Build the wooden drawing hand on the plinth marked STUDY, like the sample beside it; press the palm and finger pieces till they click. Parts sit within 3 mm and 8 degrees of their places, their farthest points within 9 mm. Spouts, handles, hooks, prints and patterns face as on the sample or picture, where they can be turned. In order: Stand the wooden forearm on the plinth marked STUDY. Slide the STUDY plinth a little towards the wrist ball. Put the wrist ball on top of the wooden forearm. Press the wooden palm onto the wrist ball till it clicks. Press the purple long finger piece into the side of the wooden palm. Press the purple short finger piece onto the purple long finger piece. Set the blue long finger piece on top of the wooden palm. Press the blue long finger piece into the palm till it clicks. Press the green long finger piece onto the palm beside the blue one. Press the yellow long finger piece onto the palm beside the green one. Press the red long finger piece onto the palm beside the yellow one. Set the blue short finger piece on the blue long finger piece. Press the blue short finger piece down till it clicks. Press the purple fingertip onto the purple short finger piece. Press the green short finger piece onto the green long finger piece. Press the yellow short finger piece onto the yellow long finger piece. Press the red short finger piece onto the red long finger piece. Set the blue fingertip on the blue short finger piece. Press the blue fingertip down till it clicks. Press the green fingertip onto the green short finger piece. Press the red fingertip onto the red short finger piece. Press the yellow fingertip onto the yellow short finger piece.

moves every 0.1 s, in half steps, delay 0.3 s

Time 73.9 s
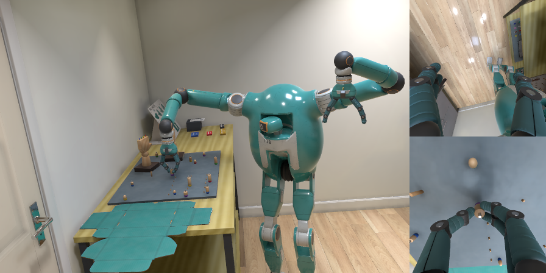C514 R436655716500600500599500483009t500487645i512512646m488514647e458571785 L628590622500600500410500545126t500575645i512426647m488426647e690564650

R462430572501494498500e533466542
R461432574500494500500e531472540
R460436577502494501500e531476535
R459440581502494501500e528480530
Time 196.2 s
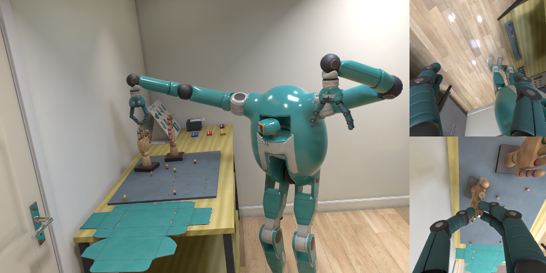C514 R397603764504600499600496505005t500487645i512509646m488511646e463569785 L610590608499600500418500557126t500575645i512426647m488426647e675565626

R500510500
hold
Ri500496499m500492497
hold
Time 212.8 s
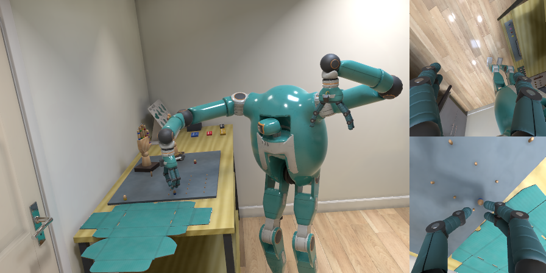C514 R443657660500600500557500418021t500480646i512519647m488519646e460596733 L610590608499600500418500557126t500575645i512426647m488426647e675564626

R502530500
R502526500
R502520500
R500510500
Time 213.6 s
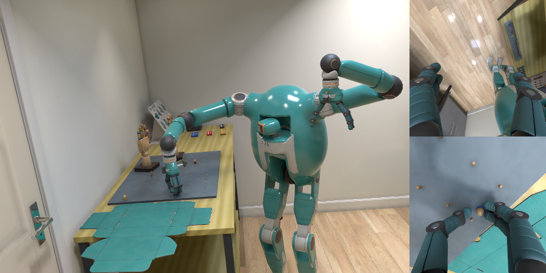C514 R444665660500600500557500418021t500480646i512518646m488519646e460600733 L610590608499600500418500557126t500575645i512426647m488426647e675564626

Rt500505500i500496500m500496500
Rt500505500i500496500m500496500
Rt500505500i500496500m500496500
Ri500496500m500496500
Rt500501500i500500501m500501500
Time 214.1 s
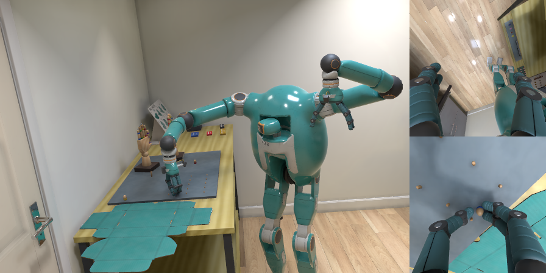C514 R444665660500600500557500418012t500485646i512515646m488515646e460600733 L610590608499600500418500557126t500575645i512426647m488426647e675564626

Rt500504498i500498499m500498499
Rt500507497i500495498m500495498
Rt500508497
Rt500506498
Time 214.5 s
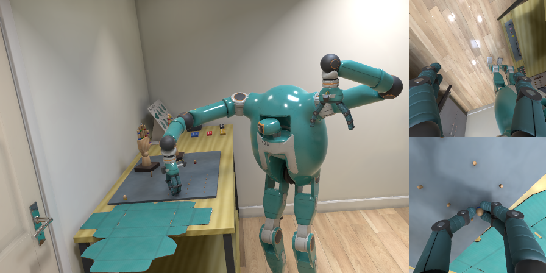C514 R444665660500600500557500418007t500488645i512512646m488513646e460600733 L610590608499600500418500557126t500575645i512426647m488426647e675564626

Ri500495499
Ri500495498m500496499
hold
Ri500494498
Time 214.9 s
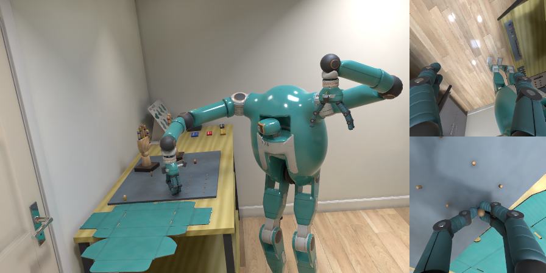C514 R444666660500600500557500418002t500492644i512511646m488511646e460600733 L610590608499600500418500557126t500575645i512426647m488426647e675564626

R500496502
R497478508
R491456517
R479440537
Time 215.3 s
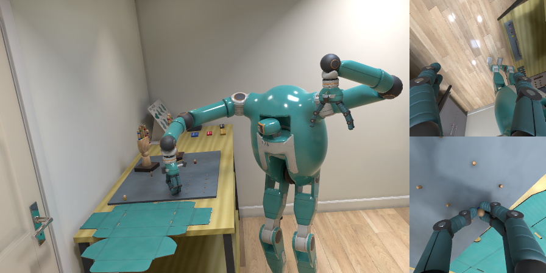C514 R444665660500600501557500418002t500492644i512511646m488510646e460600733 L610590608499600500418500557126t500575645i512426647m488426647e675564626

R467434561
R461434574
R460438578500498498500e488458571
R458440580
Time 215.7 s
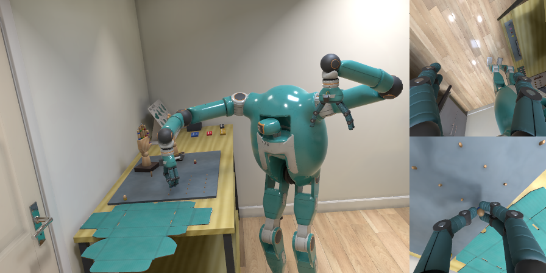C514 R439654668500600500557500418002t500492644i512511646m488510646e458594741 L610590608499600500418500557126t500575645i512426647m488426647e675564626

R458438580500498500500
R458442580
R458442582
R458444582502498500500
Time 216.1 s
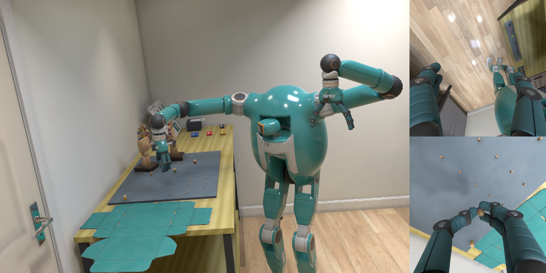C514 R430641685500600500558500418002t500492644i512511646m488510646e456586756 L610590608499600500418500557126t500575645i512426647m488426647e675565626

R458444582
R456446582500498498500
R455446584500498498500
R455448584
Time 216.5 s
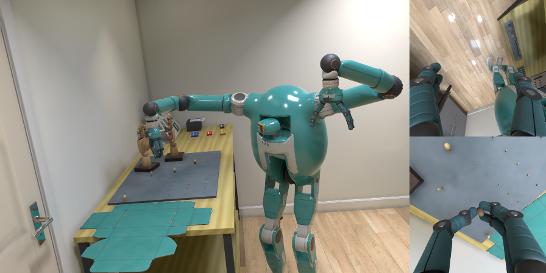C514 R421628702500600500559500419002t500492644i512511646m488510646e457579768 L610590608499600500418500557126t500575645i512426647m488426647e675565626

R457448584
R457448584502498500500
R455448586
R455450586
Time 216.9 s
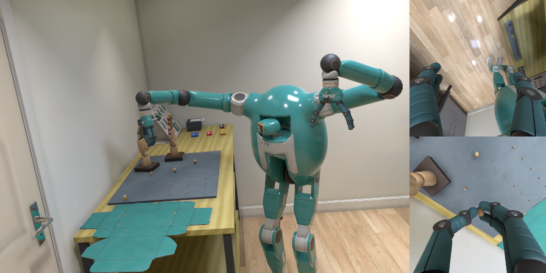C514 R411617720501600499560499420002t500492644i512511646m488510646e459574776 L610590608499600500418500557126t500575645i512426647m488426647e675565626

R455452586
R458456582500498500500
R460464578
R469480562
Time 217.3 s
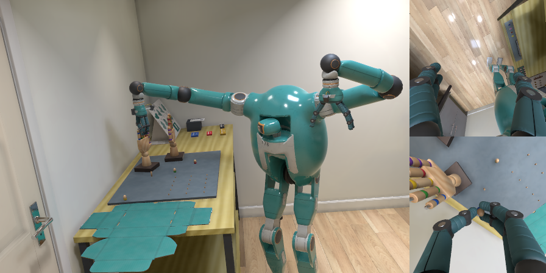C514 R402606739500600499561499420002t500492644i512511646m488510646e460571779 L610590608499600500418500557126t500575645i512426647m488426647e675565626

R479492541
R488498520
R495500507
hold
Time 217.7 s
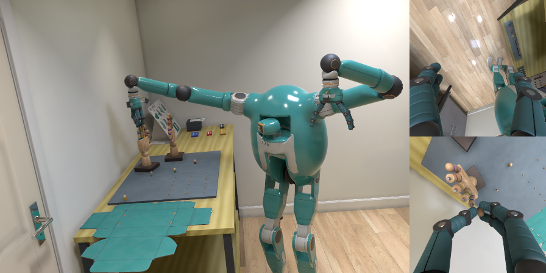C514 R395601752501600499561499421002t500492644i512510646m488510646e460569777 L610590608499600500418500557126t500575645i512426647m488426647e675565626

hold
R495506505
R490514510496500499500
R493518507494500501500
R498516502494500501500
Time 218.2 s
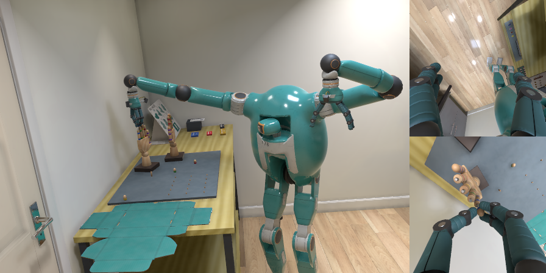C514 R394601753500600499561499421002t500492644i512510646m488510646e460570776 L610590608499600500418500557126t500575645i512426647m488426647e675565626

R500514500
R500512500
R498512500
R498510500
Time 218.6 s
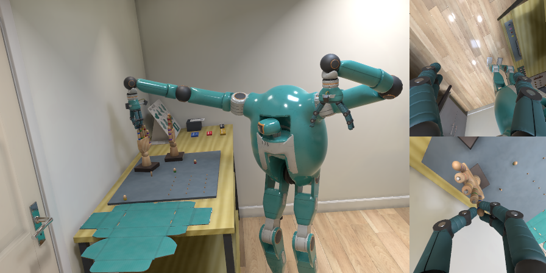C514 R393605754500600496561497421001t500492644i512510646m488510646e460571779 L610590608499600500418500557126t500575645i512426647m488426647e675564626

Re502494502
hold
hold
R500506500
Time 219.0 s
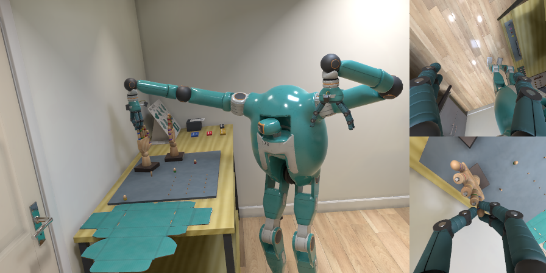C514 R393606754500600495561496421000t500492644i512510646m488508645e461571779 L610590608499600500418500557126t500575645i512426647m488426647e675564626

hold
hold
R498502500
R500500500t500503499i500496499m500499500
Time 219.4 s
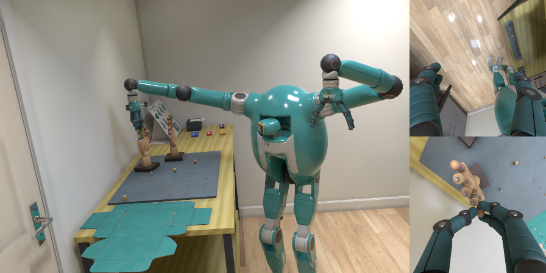C514 R393606754500600495561496421000t500492644i512510646m488508645e461570780 L610590608499600500418500557126t500575645i512426647m488426647e675564626

Rt500501500i500499500
Rt500499500i500501500m500501500
Rt500498500i500502500m500502500
Rt500497500i500503500m500504500
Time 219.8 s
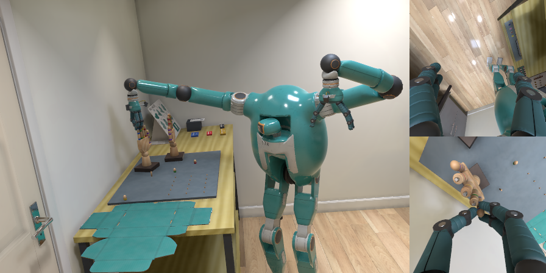C514 R393606754500600495561496421001t500491645i512510646m488508645e461570780 L610590608500600500418500557126t500575645i512426647m488426647e675564626

Rt500496500i500504500m500505501
R500500500t500492500i500508500m500510501
Ri500509500m500511501
Rt500494500i500504500m500509501
Ri500501501m500502501
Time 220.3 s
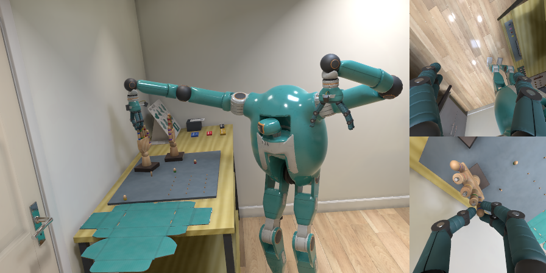C514 R393606754500600496561496421008t500487645i512514646m488512645e461570780 L610590608499600500418500557126t500575645i512426647m488426647e675564626

hold
hold
R500510498t500492501i500507500m500507500
R498520498
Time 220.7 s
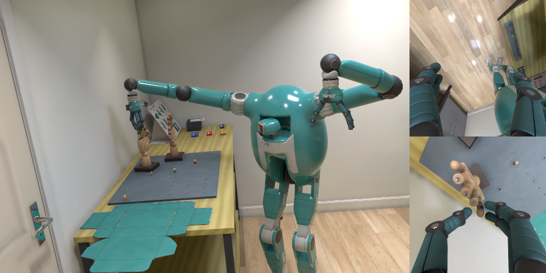C514 R393606754500600496561496421022t500480645i512520647m488520646e461570780 L610590608499600500418500557126t500575645i512426647m488426647e675564626

R497534495
R495546491t500497500
R494552489
R494552487i500501500
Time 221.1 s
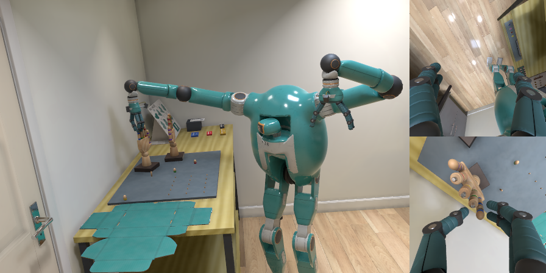C514 R392610754500600496561496421035t500473646i512526647m488526647e461571781 L610590608499600500418500557126t500575645i512426647m488426647e675564626

R497544491
R498536498
R500526500
R500520500
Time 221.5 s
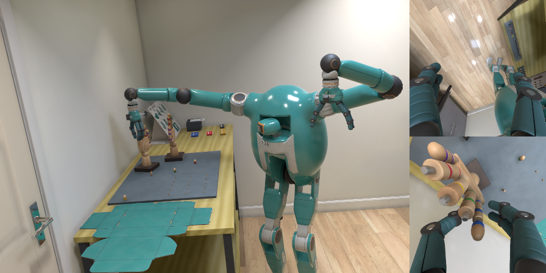C514 R392621751500600496561496421037t500472646i512527647m488527647e460575781 L610590608499600500418500557126t500575645i512426647m488426647e675564626

R500514500
R500514500
hold
hold
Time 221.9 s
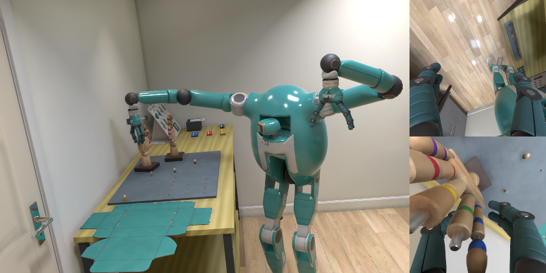C514 R391626751500600496561496421038t500472646i512527647m488527647e460576783 L610590608499600500418500557126t500575645i512426647m488426647e675564626

hold
R496508497
R495506495
R497506495
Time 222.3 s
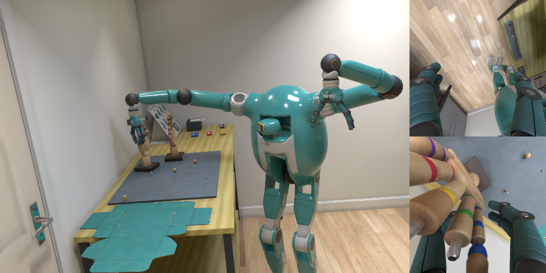C514 R392626751500600495561496421038t500472646i512527647m488527647e460576783 L610590608499600500418500557126t500575645i512426647m488426647e675564626

hold
hold
R498510500
R498516498
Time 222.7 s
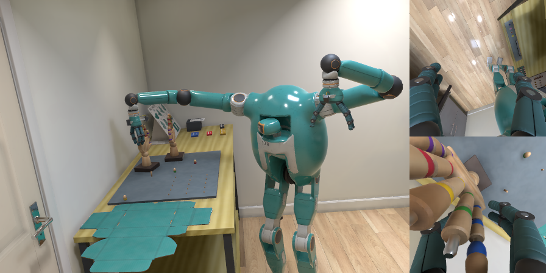C514 R391626751500600495561496421038t500472646i512527647m488527647e460576782 L610590608499600500418500557126t500575645i512426647m488426647e675564626

R500518498
R500520498
R498516500
hold
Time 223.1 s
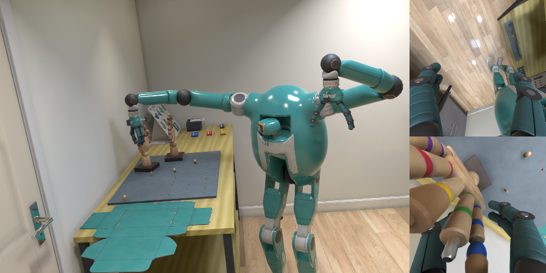C514 R391627751500600496561496421038t500472646i512527647m488527647e460576782 L610590608499600500418499557126t500575645i512426647m488426647e675564626

R498512500500498500500
hold
hold
R500482498
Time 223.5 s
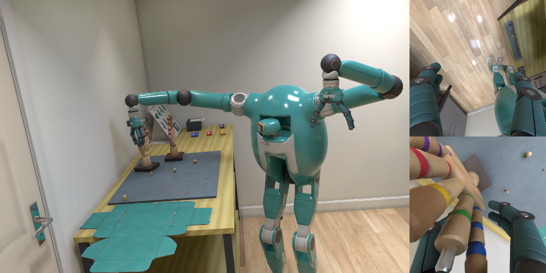C514 R391627751500600496561496421038t500472646i512527647m488527647e460577782 L610590608499600500418500557126t500575645i512426647m488426647e675564626

R500448498
R500414500
R502398500
R509396497500498500500
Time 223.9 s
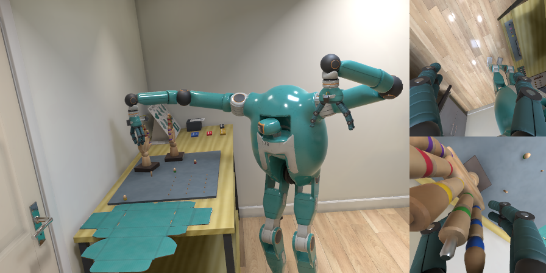C514 R391623751500600496562496421038t500472646i512527647m488527647e460575781 L610590608500600500418500557126t500575645i512426647m488426647e675565626

R517404493t500504500i500495500m500496500
R537432486502496500500t500505500m500495500
R556466479502494500500t500505500i500495500
R571512478502494500500t500502500i500499500m500499500
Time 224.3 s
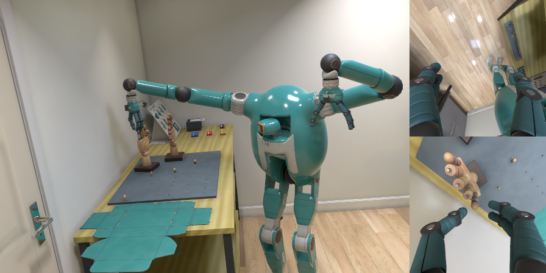C514 R393601750500600495563496422036t500473646i512526647m488526646e460569775 L610590608499600500418500557126t500575645i512426647m488426647e675564626

R575552474502494500500t500504499i500497499m500497499
R573576474500492498500t500502500i500498500m500497500
R567584475500492498500t500503499i500498499m500498499
R563590476500492498500t500505498i500496499m500496499
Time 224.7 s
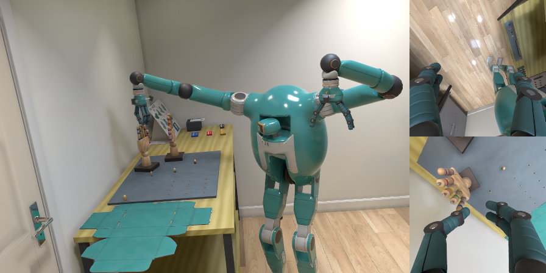C514 R407601746499600497566499425027t500478645i512522647m488522646e465567789 L610590608499600500418500557126t500575645i512426647m488426647e675564626

R560592480500492498500t500501500i500499500m500500501
R556592481500492498500t500503500i500498500m500498500
R554592483500492498500t500497502i500501501m500501501
R552594482500492498500t500498501
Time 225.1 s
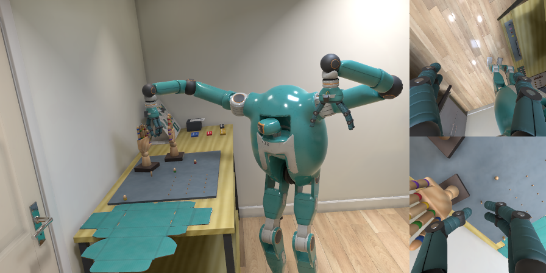C514 R421620741499600499570499429020t500482644i512519646m488519646e471564798 L610590608499600500418500557126t500575645i512426647m488426647e675564626

R547594484500492500500
R543590485500494500500t500499500
R539584486500496500500
R528568491500496500500
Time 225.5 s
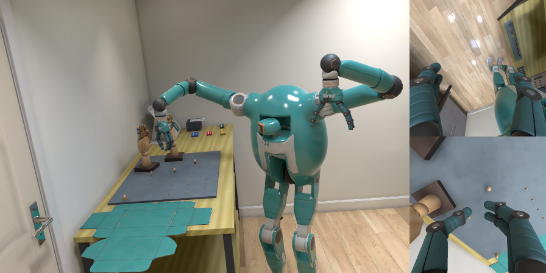C514 R432640737500600500574500433022t500480646i512519647m488520647e471564799 L610590608499600500418500557126t500575645i512426647m488426647e675564626

R517548495
R507524497
hold
R500500500
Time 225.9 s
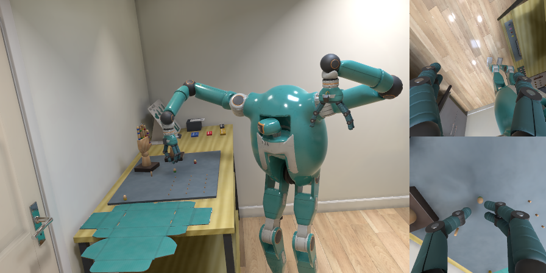C514 R438654735500600500576500435023t500479646i512520647m488520647e469567797 L610590608499600500418500557126t500575645i512426647m488426647e675564626

hold
R500502502
R498514502
R497528504
R500534502
R500532500
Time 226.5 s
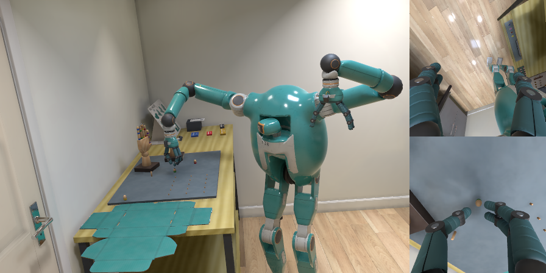C514 R438656735500600500576500435023t500479646i512520647m488520647e469568797 L610590608499600500418500557126t500575645i512426647m488426647e675564626

R500526500
R500518502
R500510500
hold
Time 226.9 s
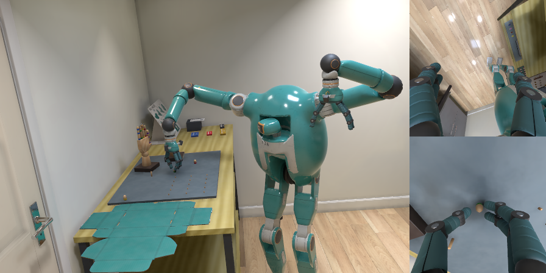C514 R438663735500600500576500435023t500479646i512520647m488520647e467570796 L610590608499600500418500557126t500575645i512426647m488426647e675564626

hold
Rt500504500i500496500m500496500
Rt500505500i500495500m500495500
Rt500505500i500495500m500495500
Rt500505500i500495500m500495500
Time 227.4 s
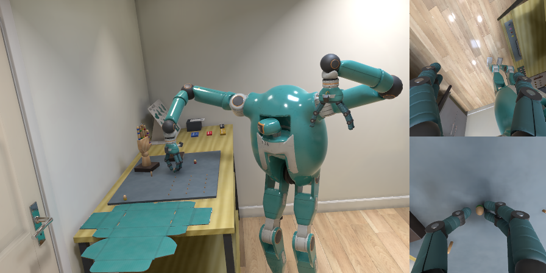C514 R438664735500600500576500435022t500480646i512519647m488519647e467571796 L610590608499600500418500557126t500575645i512426647m488426647e675564626

Rt500505500i500495500m500495500
Rt500502500i500498500m500498500
Rt500504499i500497499m500497499
Rt500507497i500495498m500495498
